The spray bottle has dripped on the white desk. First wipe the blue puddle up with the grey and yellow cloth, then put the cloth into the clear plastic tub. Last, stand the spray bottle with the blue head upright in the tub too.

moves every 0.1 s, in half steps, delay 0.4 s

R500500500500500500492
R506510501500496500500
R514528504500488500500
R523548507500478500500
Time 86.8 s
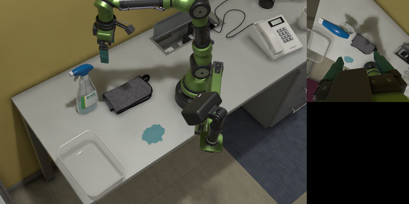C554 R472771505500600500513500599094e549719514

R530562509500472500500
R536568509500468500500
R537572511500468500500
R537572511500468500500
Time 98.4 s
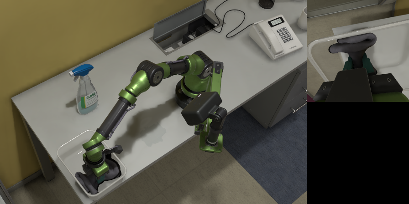C554 R467843412500600500437500578036e511759471

hold
hold
hold
R500474500
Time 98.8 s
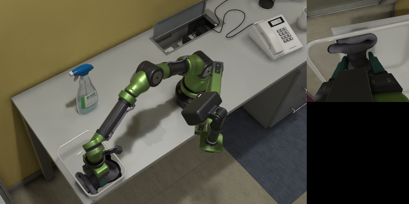C554 R467844412500600500437500577066e510759471

R500446500
R498420501
R498404507
R498400520500500503500
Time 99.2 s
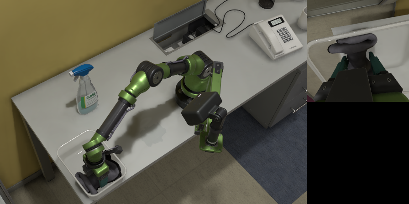C554 R467843412501600500436500577066e510759471

R496404534498502504500
R492412550497502505500
R489420563495500504500
R488426571494500505500
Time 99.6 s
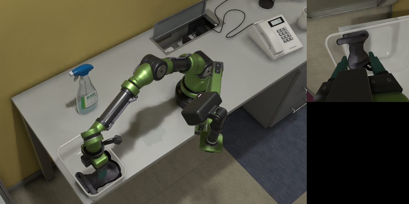C554 R466825413500600500436500577066e513753473

R489432576495502507500
R488434577495502507500
R487434580495502507500
R487438583495502507500
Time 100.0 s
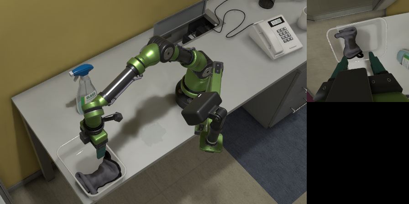C554 R465806425496600496437500578066e518741482

R487442585495500507500
R485448587495500507500
R485452589495502507500
R486460594495502507500
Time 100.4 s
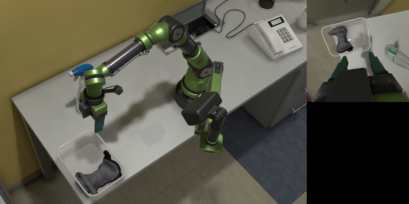C554 R462792442490599492438500578066e526730495

R486464597496502508500
R486470597496502508500
R485476599495502507500
R484482601495502507500
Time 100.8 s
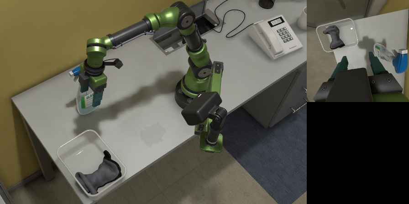C554 R459780461485598487439501579066e535724505

R486488597495502507500
R489492578497500505500
R490494557498500504500
R494498531
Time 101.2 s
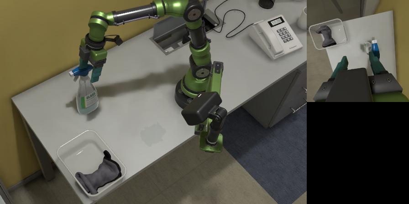C554 R456774483479596484440500580066e542720512

hold
hold
hold
R491520495
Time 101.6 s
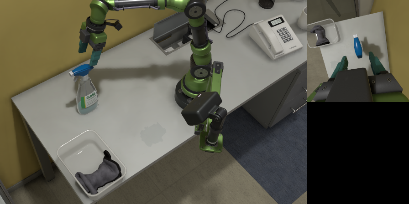C554 R454773498475595482440500580066e545720515

R481542490
R480556488500502500500
R483562488
R484560490
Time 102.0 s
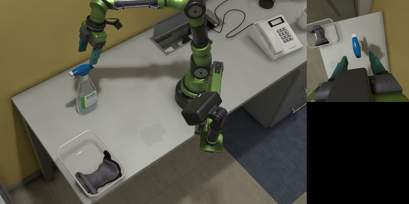C554 R453773499475595482440500580066e545720515

R487554490498500501460
R491548492498500501460
R492540493500500500460
R495522497
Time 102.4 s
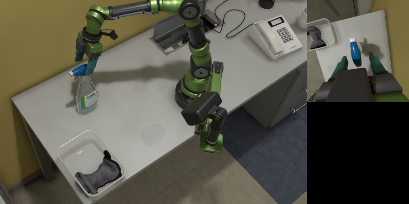C554 R449786496475595482441500580066e541721515

R499508498500500500460
R500502500500500500460
R500500500500500500490
R500500500500500500490
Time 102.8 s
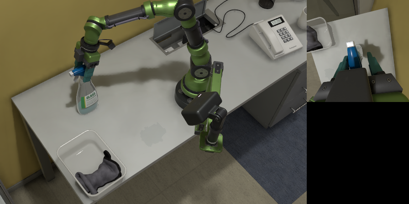C554 R447795494475595482440500580049e537722515

R500500500500500500490
hold
hold
hold
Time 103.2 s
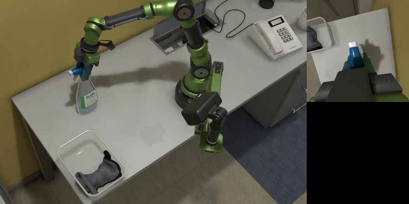C554 R447795494475595482440500580031e536722515

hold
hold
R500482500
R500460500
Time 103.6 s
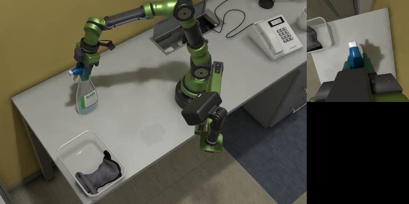C554 R447795494475595482440500580031e536722515

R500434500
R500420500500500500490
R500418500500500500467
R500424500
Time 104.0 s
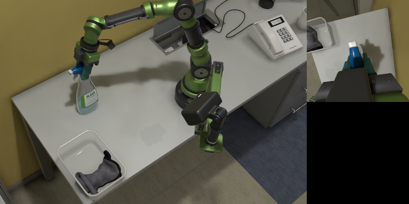C554 R447793494475595482440500580031e536722515

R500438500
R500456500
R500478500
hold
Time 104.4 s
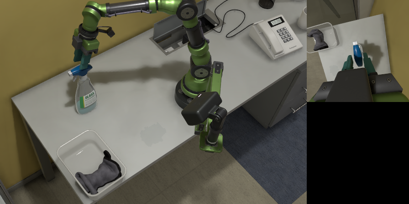C554 R447776494475595482440500580033e539721515

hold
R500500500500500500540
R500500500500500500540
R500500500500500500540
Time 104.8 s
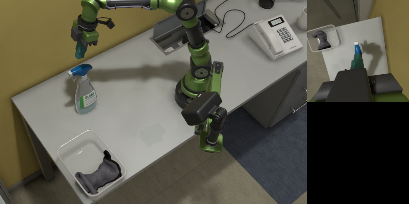C554 R447768494475595482440500580000e538722515

R500500500500500500540
R500500500500500500540
R500500500500500500540
R500500500500500500530
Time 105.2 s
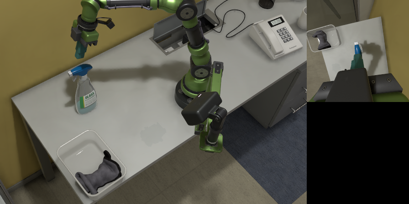C554 R447768494475595482440500580000e538722515

hold
hold
hold
hold
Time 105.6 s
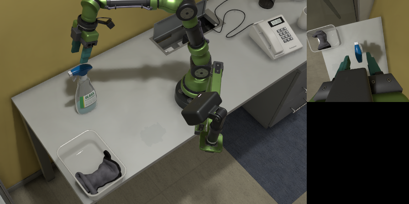C554 R447768494475595482440500580058e538722515

hold
R503526503
R504552505
R503570503500502500500
